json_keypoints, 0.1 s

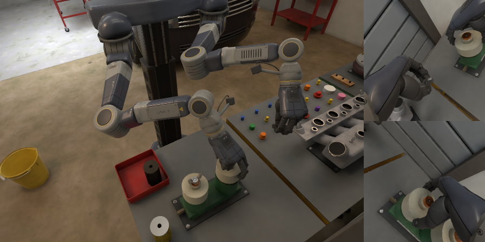R 596 -57 1012, 0 0 -100, 97 25 0, 76, tips 15 2 124, 24 93 125, 6 94 125, -10 43 56, -22 42 51. L 598 132 1088, 0 0 -100, -88 47 0, 12, tips 15 -32 124, 24 -58 125, 6 -59 125, -10 -43 56, -22 -42 50. Base. Camera 880 -346 1622, -63 29 -72, 47 88 -6
{"right": {"points": [596.8, -57.3, 1131.8, 549.8, -69.0, 1011.9, 643.0, -45.1, 1011.7], "thumb": [14.8, 2.3, 124.3], "index": [23.9, 93.2, 125.4], "middle": [6.1, 93.8, 125.2], "ring": [-10.1, 42.6, 55.9], "little": [-21.9, 41.7, 50.8]}, "left": {"points": [598.2, 131.6, 1208.3, 584.0, 139.2, 1088.3, 612.2, 124.2, 1088.3], "thumb": [14.5, -31.8, 124.2], "index": [23.7, -58.1, 125.1], "middle": [6.0, -59.4, 125.3], "ring": [-10.2, -43.2, 55.9], "little": [-21.9, -41.9, 50.4]}, "base": [0.0, 0.0, 0.000]}

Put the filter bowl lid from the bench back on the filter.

{"right": {"points": [596.0, -57.7, 1121.0, 556.4, -67.7, 1001.1, 635.1, -47.3, 1001.0], "thumb": [16.1, 28.5, 123.0], "index": [22.8, 80.8, 126.0], "middle": [5.6, 82.3, 124.2], "ring": [-10.6, 42.1, 56.5], "little": [-21.5, 41.7, 50.7]}, "left": {"points": [598.1, 131.4, 1208.5, 589.2, 136.3, 1088.5, 606.8, 126.8, 1088.5], "thumb": [15.8, -42.7, 121.2], "index": [22.8, -54.2, 123.7], "middle": [5.5, -53.3, 122.6], "ring": [-10.5, -42.6, 55.7], "little": [-21.2, -41.0, 50.9]}, "base": [-0.1, -0.1, 0.000]}
